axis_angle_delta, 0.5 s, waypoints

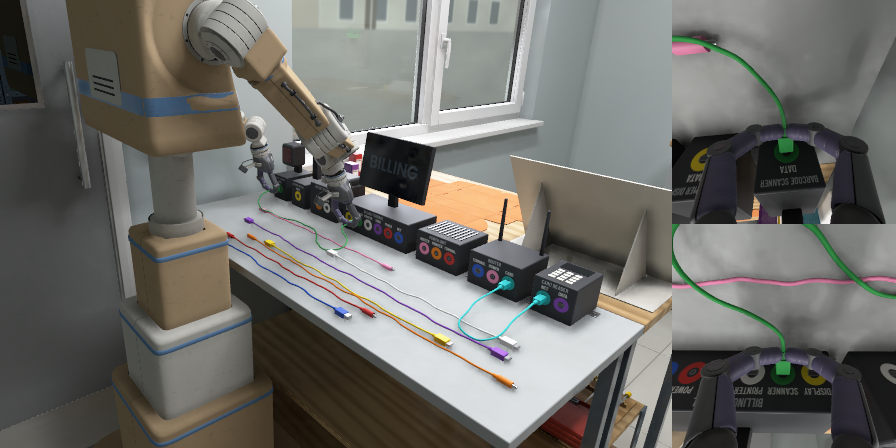R 473 -91 834, 31 -2 -95, 4 100 0, 1, tips 0 -10 130, 0 8 131. L 471 307 833, 27 4 -96, 2 100 5, 1, tips 0 10 129, 0 -8 130. Base. Camera -465 -1119 1373, 61 71 -36, 76 -65 2

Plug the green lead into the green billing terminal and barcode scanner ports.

right position: 1.5 -0.1 0.3; rotation: -0.24 -0.77 -0.59 0.4; gripper: 0.0; thumb: 0.0 0.5 -0.2; index: 0.0 -0.8 -0.5
left position: 1.5 -0.1 0.4; rotation: -0.22 -0.84 0.49 0.3; gripper: 0.0; thumb: 0.0 -0.5 -0.3; index: 0.0 0.8 -0.4
base: 0.0 0.1 0.0
